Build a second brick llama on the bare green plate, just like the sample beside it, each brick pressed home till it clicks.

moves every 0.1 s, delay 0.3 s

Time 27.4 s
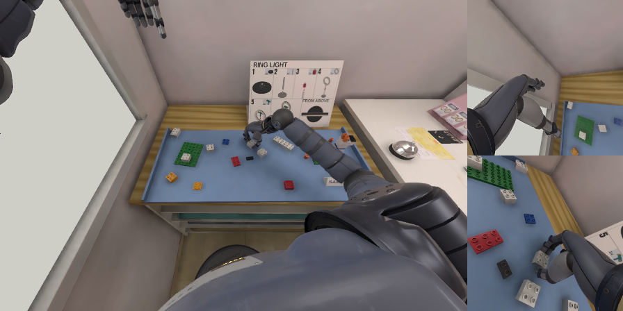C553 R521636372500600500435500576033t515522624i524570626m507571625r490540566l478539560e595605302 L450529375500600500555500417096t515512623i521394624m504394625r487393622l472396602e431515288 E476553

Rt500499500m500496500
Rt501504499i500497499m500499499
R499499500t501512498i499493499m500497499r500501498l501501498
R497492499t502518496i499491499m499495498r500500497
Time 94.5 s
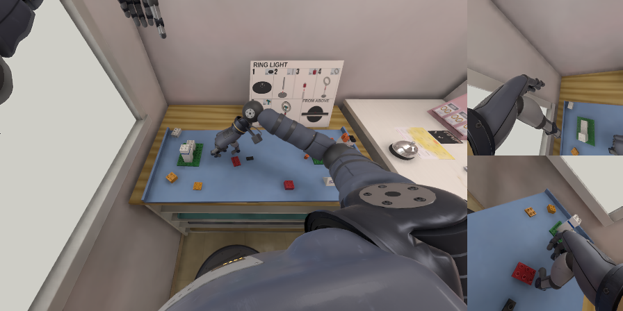C553 R493634350500600500404500474027t516517607i516576608m506544574r490540566l478539559e583597320 L450529375500600500555500417096t515512623i521394624m504394625r487393622l472396602e431515288 E476553

R499506500
hold
hold
R501500500
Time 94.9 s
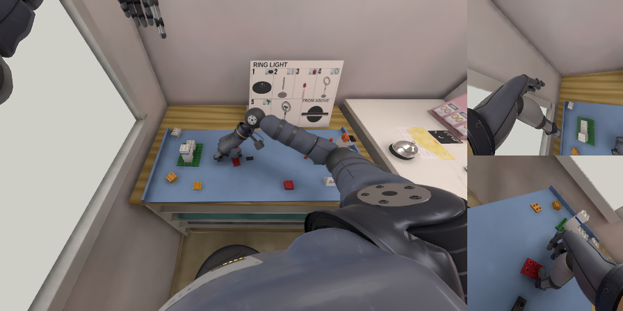C553 R494640349500600500404500474027t516517607i516576608m506544574r490540566l478539559e584598318 L450529375500600500555500417096t515512623i521394624m504394625r487393622l472396602e431515288 E476553

hold
hold
hold
R500503500
R499506500501500500500
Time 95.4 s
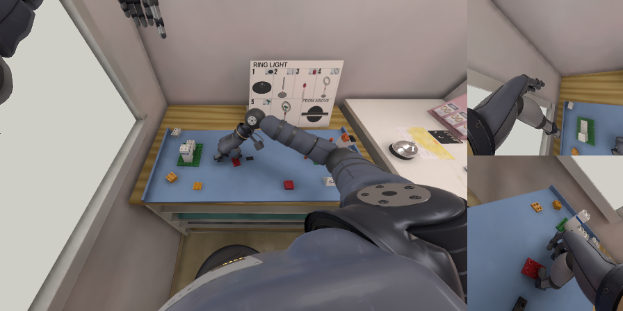C553 R494640349500600500404500474027t516517607i516576608m506544574r490540566l478539559e584598318 L450529375500600500555500417096t515512623i521394624m504394625r487393622l472396602e431515288 E476553

R497505501
R494505503
R490505505t500501500
R487504506
R489504506
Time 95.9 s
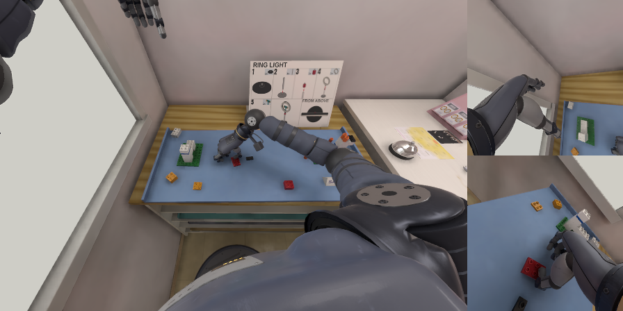C553 R494640350500600501403500474027t516517607i516576608m506544574r490540566l478539559e582599319 L451529375500600500555500417096t515512623i521394624m504394625r487393622l472396602e431515289 E476553

R492504505
R496501503
R498497501t500499500
R500493499
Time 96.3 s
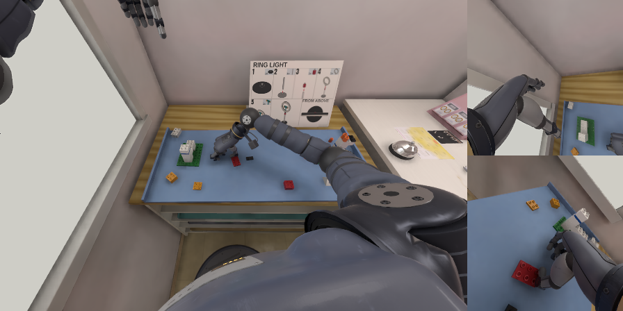C553 R490641352500600500404501474026t516518606i516576608m506544574r490540566l478539559e578600320 L450529375500600500555500417096t515512623i521394624m504394625r487393622l472396602e431515288 E476553

R500489499
R500488500
R500489500
R500493500
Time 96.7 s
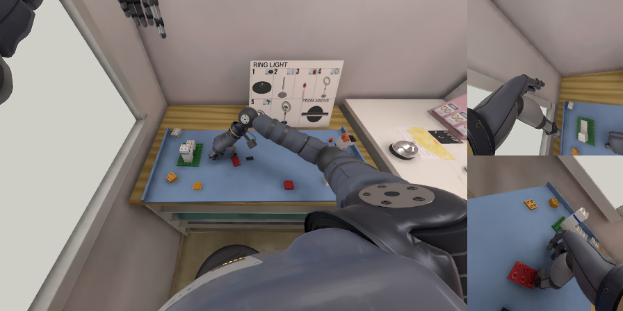C553 R489640352500600501404500474027t516518607i516576608m506544574r490540566l478539559e578599321 L450529375500600500555500417096t515512623i521394624m504394625r487393622l472396602e431515288 E476553

hold
hold
hold
R499490500
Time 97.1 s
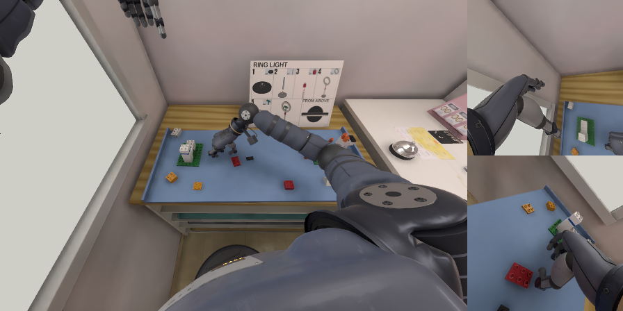C553 R489636353500600501404500474027t516517607i516576608m506544574r490540566l478539559e578598321 L451529375500600500555500417096t515512623i521394624m504394625r487393622l472396602e431515288 E476553

R496481502500501500500
R485478511502505500500
R472482520504508501500
R462487527505510501500
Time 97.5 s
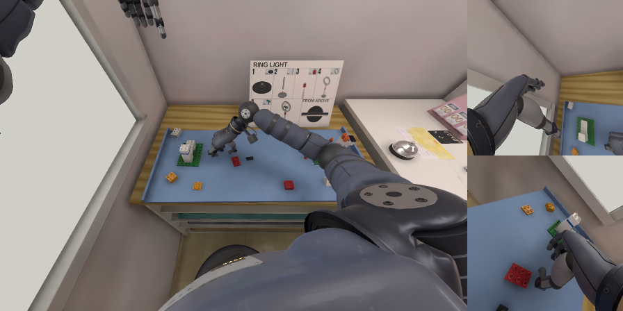C553 R488632353500600501403500474027t516517607i516576608m506544574r490540566l478539559e577597322 L450529375500600500555500417096t515512623i521394624m504394625r487393622l472396602e431515288 E476553

R458492531506512501500
R456495532506513501500
R455497532507513501500
R455497532507512500500
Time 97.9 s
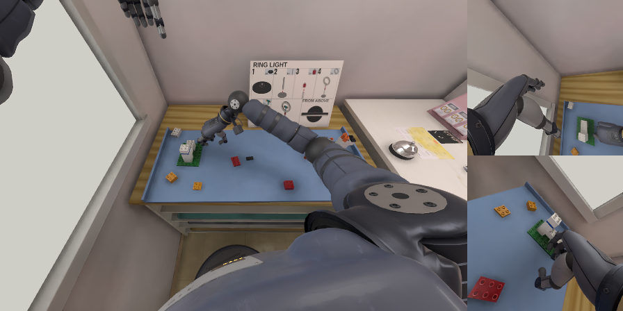C553 R474626364499600507401500488027t516517607i516576608m506544574r490540566l478539559e564595328 L450529375500600500555500417096t515512623i521394624m504394625r487393622l472396602e431515288 E476553

R455498532507512500500
R455501532507513500500
R456505531507513500500
R460510528506511499500
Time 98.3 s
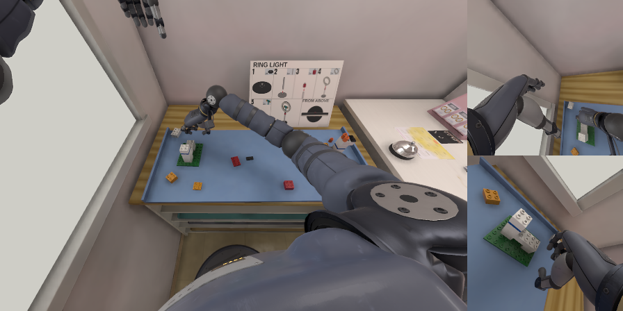C553 R455625378501599515400500506027t516517607i516576608m506544574r490540566l478539559e545592332 L450529375500600500555500417096t515512623i521394624m504394625r487393622l472396602e431515288 E476553

R467516524506509499500
R478522516504506500500
R489524508503504500500
R497521504
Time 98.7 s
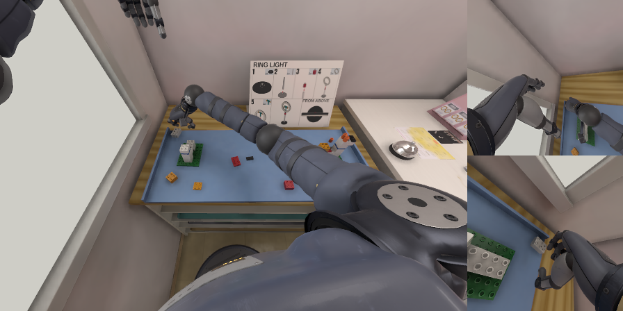C553 R438629390506597522403501522027t516517607i516576608m506544574r490540566l478539559e524585330 L451529375500600500555500417096t515512623i521394624m504394625r487393622l472396602e431515288 E476553

R500515501
R500508500
hold
hold
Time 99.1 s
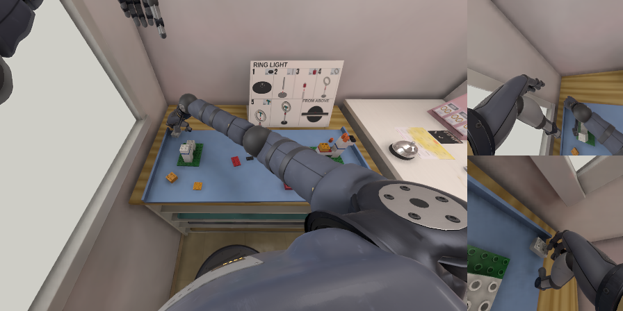C553 R435637393507597525403500526027t516517607i516576608m506544574r490540566l478539559e518586328 L450529375500600500555500417096t515512623i521394624m504394625r487393622l472396602e431515288 E476553

Ri500501501
R501502501
Ri500502501
hold
hold
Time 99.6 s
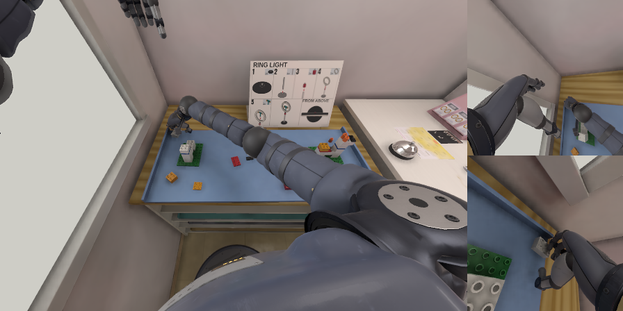C553 R435638393506597525403500526027t516517607i516575607m506544574r490540566l478539559e518586328 L450529375500600500555500417096t515512623i521394624m504394625r487393622l472396602e431515288 E476553

R502502500i499502501
R505503499
R509503498i499502501
R513503498
R516503497
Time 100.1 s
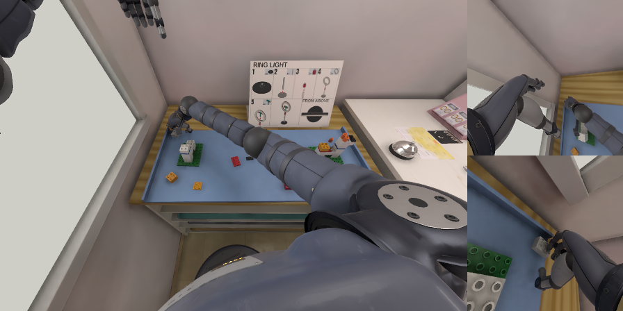C553 R436638392506597525403500526028t516517607i516577608m506544574r490540566l478539559e520587328 L450529375500600500555500417096t515512623i521394624m504394625r487393622l472396602e431515288 E476553

R516503497i500497500
R513505498499500499500i501495500
R510506498i501494500e510502502
R506503499i501495500
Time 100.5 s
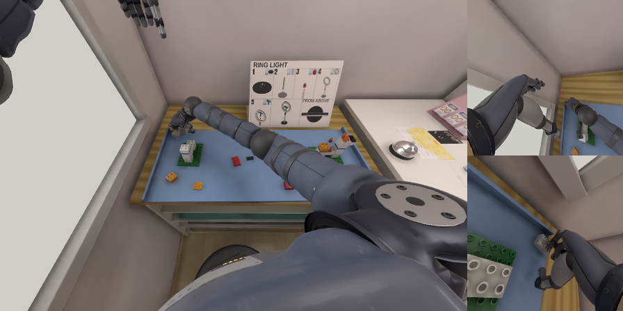C553 R440637391505597526403499526030t516517607i515581608m506544574r490540566l478539559e526590329 L450529375500600500555500417096t515512623i521394624m504394625r487393622l472396602e431515289 E476553

R501496500i500499500
R499492499
R499489499
R500489500
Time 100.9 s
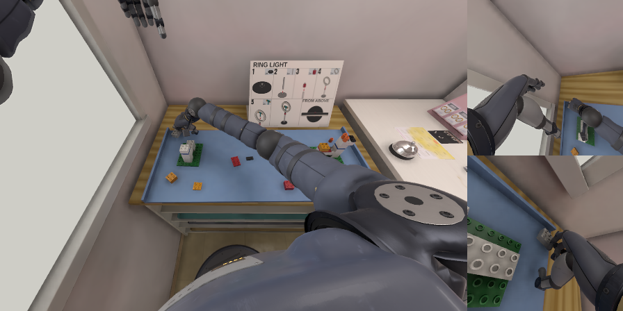C553 R443638390506597525403500526027t516517607i517575608m506544574r490540566l478539559e529591329 L450529375500600500555500417096t515512623i521394624m504394625r487393622l472396602e431515288 E476553

R501492500
R501496500
hold
hold
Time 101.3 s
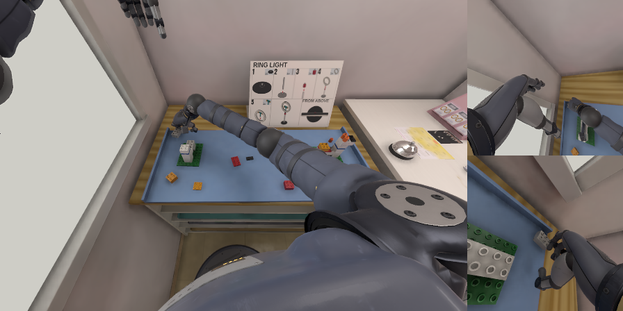C553 R443634390506597525403500525027t516517607i516575608m506544574r490540566l478539559e529589330 L450529375500600500555500417096t515512623i521394624m504394625r487393622l472396602e431515288 E476553

hold
R500492500
R498485501
R487487503502501500500
R476495505503502499500
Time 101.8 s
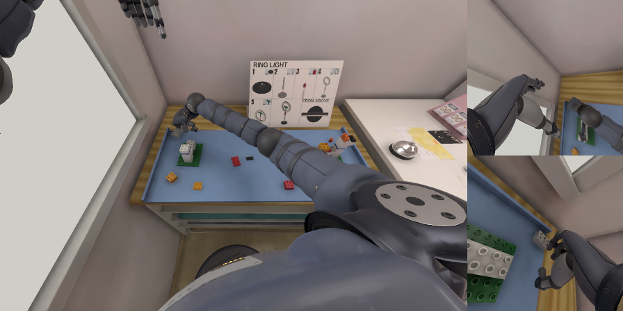C553 R443633390507597525403500526027t516517607i516575608m506544574r490540566l478539559e530589330 L450529375500600500555500417096t515512623i521394624m504394625r487393622l472396602e431515288 E476553

R471507505503502499500
R474515506504502499500
R483521504
R492520502
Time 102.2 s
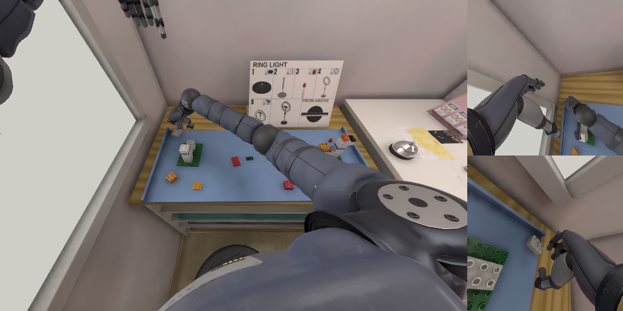C553 R436629392508596527404500527027t516517607i516575608m506544574r490540566l478539559e520584329 L450529375500600500555500417096t515512623i521394624m504394625r487393622l472396602e431515288 E476553

R498516501e493498498
R500511500e498497501
R501505501e500497502
R500503500e500498501
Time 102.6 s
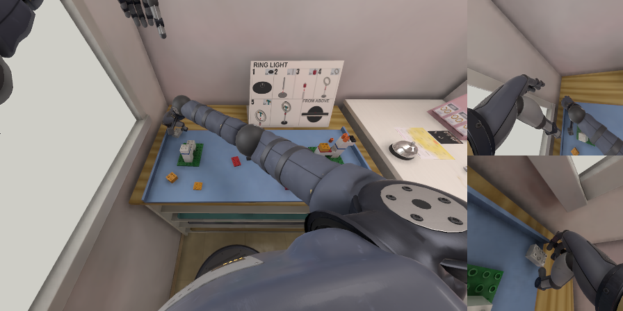C553 R430638393509595529404500529027t516517607i516575608m506544574r490540566l478539559e512583326 L450529375500600500555500417096t515512623i521394624m504394625r487393622l472396602e431515288 E476553

Ri500501500e500498501
hold
hold
R498501499t500504500i500496500
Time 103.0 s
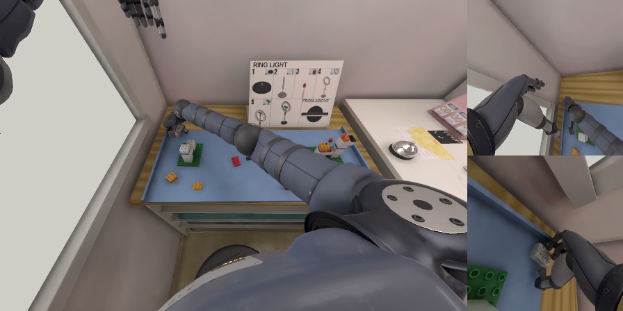C553 R430640394508595530404500529027t516517607i516575608m506544574r490540566l478539559e512582327 L450529375500600500555500417096t515512623i521394624m504394625r487393622l472396602e431515288 E476553

R498501499500499499500t501505500i501495500
R497501499i501495500e496494500
Ri501495500e497493502
R499501500t500502500i501495500
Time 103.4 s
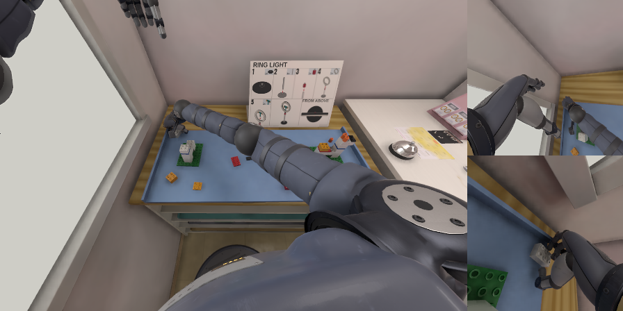C553 R430640394508595530404500528022t516520607i517572608m506544574r490540566l478539559e511582327 L450529375500600500555500417096t515512623i521394624m504394625r487393622l472396602e431515288 E476553

hold
Rt499500500i499500500
Rt500503499i500497499m500500499r500500499e500496502
Rt501507498i501494497m500500497r500500497l501500497
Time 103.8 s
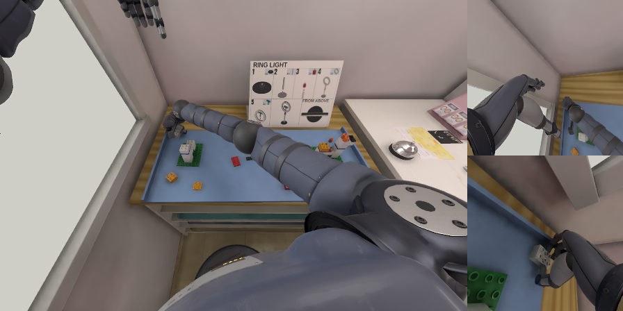C553 R429640394509595530404500528017t517523607i518567608m506543574r490540566l478539559e511580327 L450529375500600500555500417096t515512623i521394624m504394625r487393622l472396602e431515288 E476553

Rt501509497i502492496
Rt500506498i501493497m500500497r500500497
Rt500505498i501494497m500500497r500500497l501501498
Rt500504498i501495498m500500497r500500497l501501498
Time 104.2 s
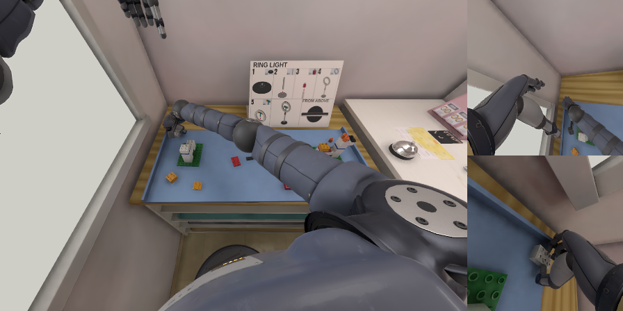C553 R429640394509595530404500528016t517524607i517566607m506544572r490540564l479539557e511579328 L450529375500600500555500417096t515512623i521394624m504394625r487393622l472396602e431515288 E476553

Rt500501499i501496499m500500497r500500497l500500498
R500499500t500503499i501494498m500500497r500500497l500500498
R500491500t500504498m500500497l500500498
R500481499t499501499i500496498m500500497r500501497l500501498
R502469495500499500500e518488514
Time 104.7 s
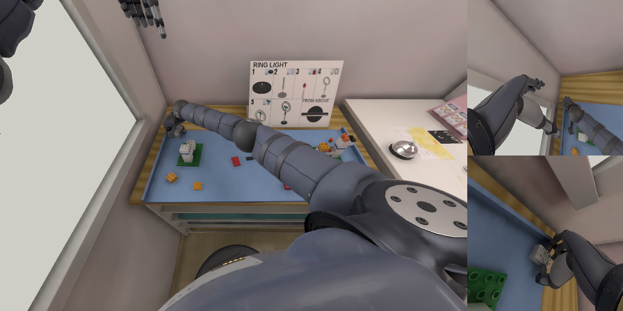C553 R429640394509595530404500528016t518525607i518567608m506544568r490540560l479540554e511579328 L450529375500600500555500417096t515512623i521394624m504394625r487393622l472396602e431515288 E476553

R506462489500498500500m500501498l500501499
R512462478500496500500t500502499r499502499l500501499
R517466468500495500500t500503499i501495498
R521472461499494500500t500504499i501494498
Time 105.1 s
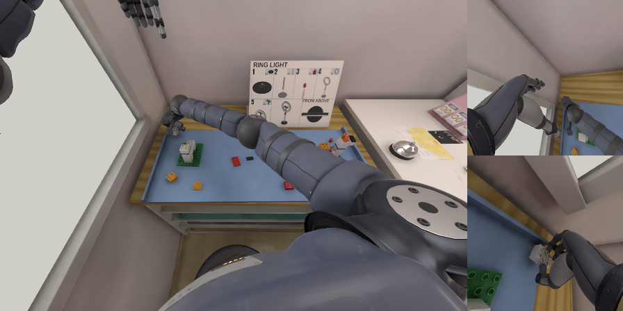C553 R430630392509595530404500527016t517524606i517567607m506544565r490541557l479541552e519575333 L450529375500600500555500417096t515512623i521394624m504394625r487393622l472396602e432515288 E476553

R522477457499493500500t499505498i501493497m500500499r500501499
R523483455499492499500i502492497
R523487455499492499500t500507497i502491496e534498504
R521490458499493500500e529497503
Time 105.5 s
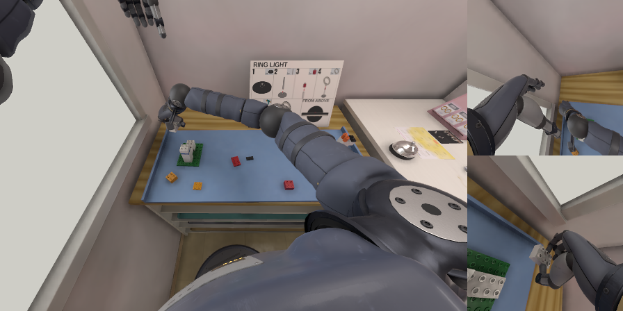C553 R437617378506595531402500519016t517525607i517567607m506545563r490542557l478542551e537574338 L450529375500600500555500417096t515512623i521394624m504394625r487393622l472396602e431515288 E476553

R519494463499494500500
R515500469499495500500
R511505477499496500500
R506508487500497499500t500505498i501492497
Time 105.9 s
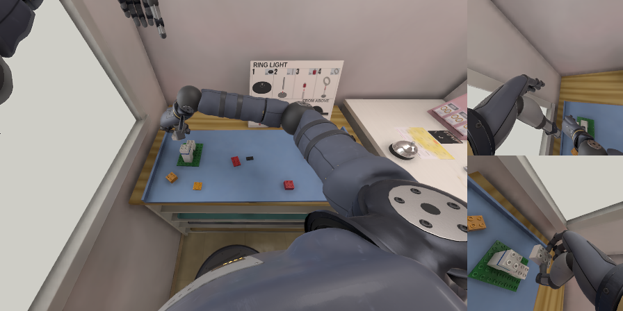C553 R446611360502595531400500509016t517525607i518567608m506545563r490543556l478542551e550573339 L450529375500600500555500417096t515512623i521394624m504394625r487393622l472396602e431515288 E476553

R503509495t500502499i500495498
R500506499t500501499
R500503500499500500500
Rm500500501
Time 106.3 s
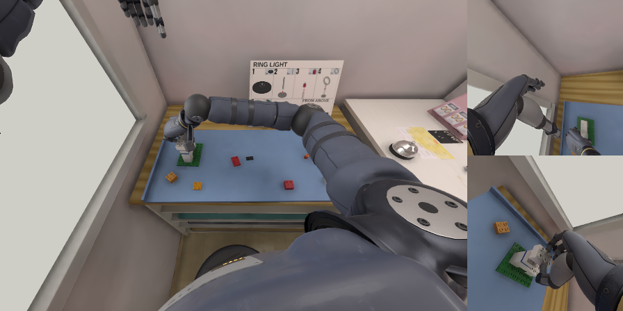C553 R451613352501595531400500504016t517525607i518567608m506545563r490543556l478542551e553576339 L450529375500600500555500417096t515512623i521394624m504394625r487393622l472396602e431515288 E476553

R500500500i501496499
hold
hold
hold
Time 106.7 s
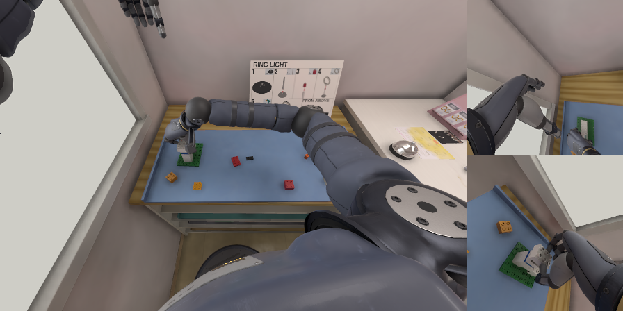C553 R451615352501595531400500504016t518525607i517567607m506545563r490543556l478542551e554576338 L451529375500600500555500417096t515512623i521394624m504394625r487393622l472396602e431515288 E476553

R499501499
hold
R499503499
R500505500
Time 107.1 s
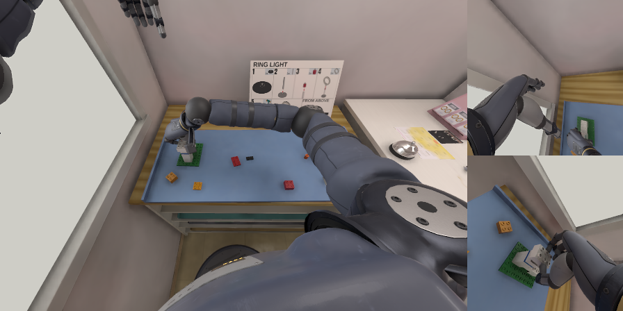C553 R451615352501595531400500504016t517525607i518567608m506545564r490543556l478542551e553576338 L450529375500600500555500417096t515512623i521394624m504394625r487393622l472396602e431515288 E476553

R500505500
hold
hold
R501501500t499502499i500495498r500500501
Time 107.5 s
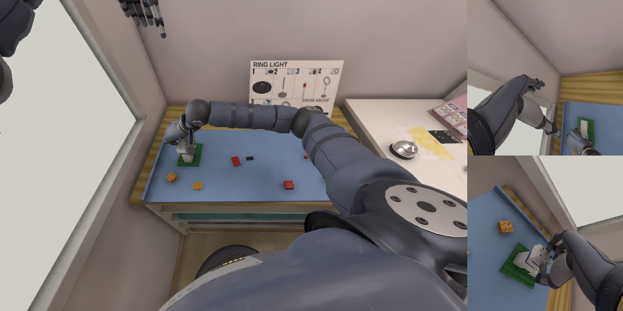C553 R450616352501595531400500504016t517525606i518567608m506545564r490543556l478542551e553577338 L450529375500600500555500417096t515512623i521394624m504394625r487393622l472396602e431515288 E476553

Rt500505498i501492497
R501501500t500506498i501490496
R501502500t500509497i502488496r500500499
R501505499t500510496i502487495m500500499
R501508499t501512496i503485494
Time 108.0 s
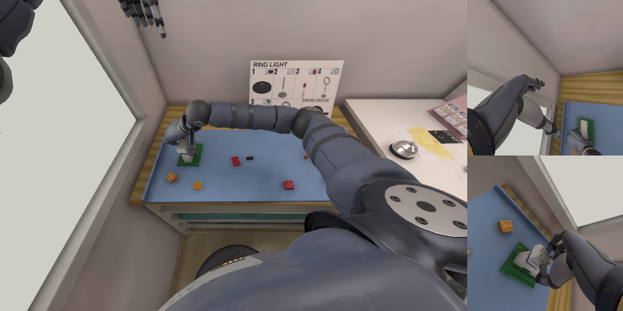C553 R451617352501595531400500503016t517525606i517567608m506545564r490543557l478542551e554577338 L450529375500600500555500417096t515512623i521394624m504394625r487393622l472396602e431515288 E476553

R501511499t501514494i503483492
R501512500t502516494i504482491
Rt502518493i504480490
Rt502520492i504478488
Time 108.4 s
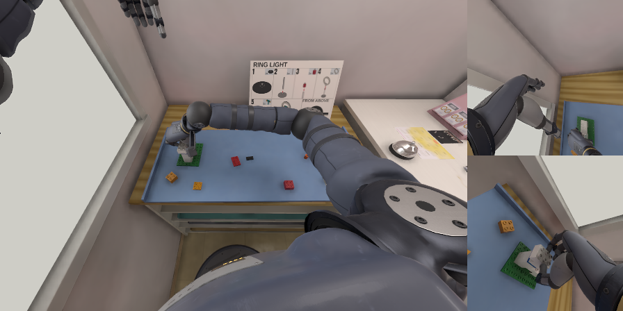C553 R450618352501595531400500504016t517525606i517567608m506545563r490543556l478541551e554578338 L450529375500600500555500417096t515512623i521394624m504394625r487393622l472396602e431515288 E476553

R501509499500500499500
Rt503520492
Ri502478489
hold
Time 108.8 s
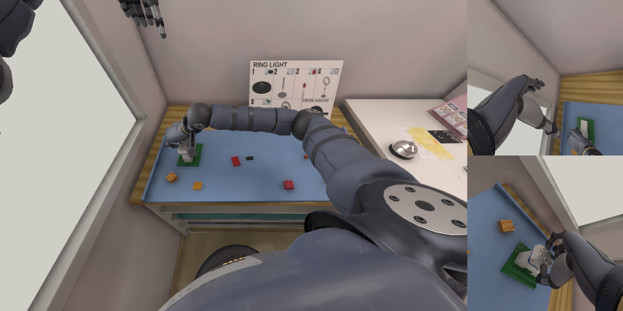C553 R450619352500595531400499504015t515525606i520567608m506545563r490543556l478541551e554578338 L450529375500600500555500417096t515512623i521394624m504394625r487393622l472396602e431515289 E476553

Rt504515495i502483492
R500505501t501505499i502493498
R500503501500500500500t500499500i501500500
R499502501t499498500i501502500
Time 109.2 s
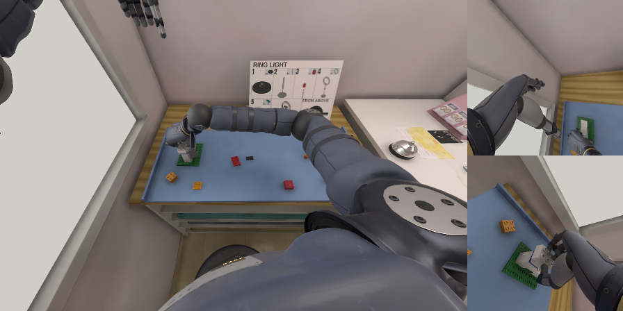C553 R450619352501595531400499503016t514525606i517568608m506545563r490543556l478541551e554578338 L450529375500600500555500417096t515512623i521394624m504394625r487393622l472396602e431515289 E476553

Rt499496501i501504500
Rt499495500i500505500
R500499500t500493500i499507499m500499505r500500503l500499501
R500491499t501496500i498505500m500498507r500499504l501498505
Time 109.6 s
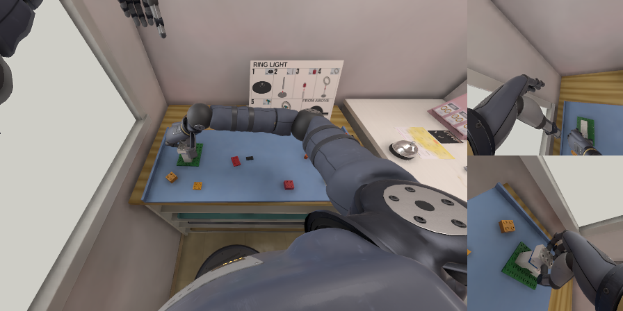C553 R450619351500595531400499503018t514524606i518569608m506545563r490543556l478541551e554578338 L450529375500600500555500417096t515512623i521394624m504394625r487393622l472396602e431515288 E476553

R503482500t502498500m500498508r500498507l500499504
R514477501498499501500m500500506r500499504l500499503
R527479501497498501500m500501504r500501503l500500502
R541491502495497500500m500501503r500500502
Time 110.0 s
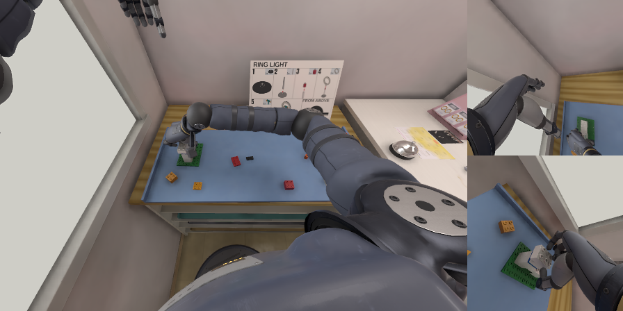C553 R451615351501595531400500503027t515518606i517576608m506543569r490541560l479540555e554577338 L450529375500600500555500417096t515512623i521394624m504394625r487393622l472396602e432515288 E476553

R549503502494496500500l500500502
R552512502493496500500r500500502e553497486
R551516502493496500500r500500502l500500502e551496483
R550518502494496500500e546496481
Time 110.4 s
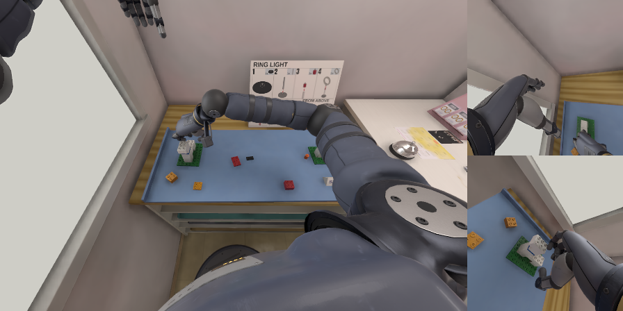C553 R466611352498597525400499499027t516518606i517576608m506543574r490541564l478540557e570574336 L450529375500600500555500417096t515512623i521394624m504394625r487393622l472396602e431515288 E476553

R549518502494496500500r500499501l501500501
R549519502493496500500
R549520502493496499500l501499501
R548522502494496499500
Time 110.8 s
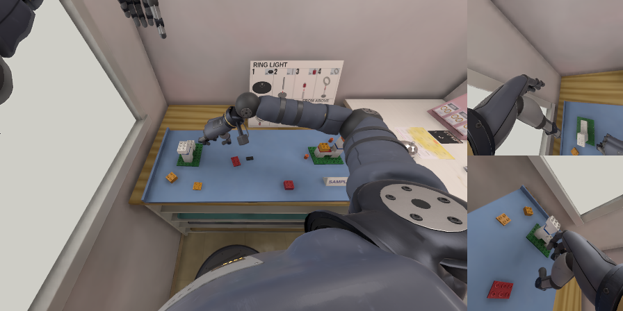C553 R488619352497599516400498493027t516518606i517576608m506543574r490541566l478540559e590573328 L450529375500600500555500417096t515512623i521394624m504394625r487393622l472396602e431515288 E476553

R545525502495496500500
R537527502495497500500
R529528502496498499500
R518528501498498499500
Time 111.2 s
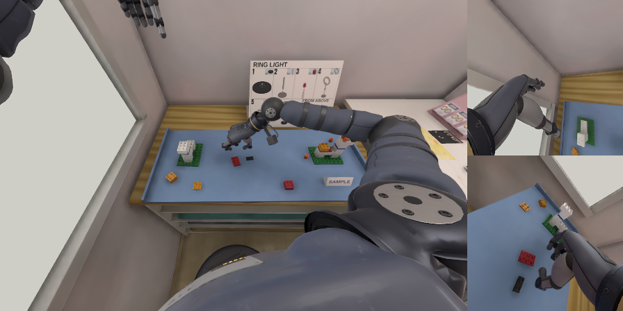C553 R508628353496600507401497488027t516518606i517576608m506543574r490540566l479539560e603571319 L450529375500600500555500417096t515512623i521394624m504394625r487393622l472396602e431515288 E476553

R509526500
R503519499
R501512500
R500507500
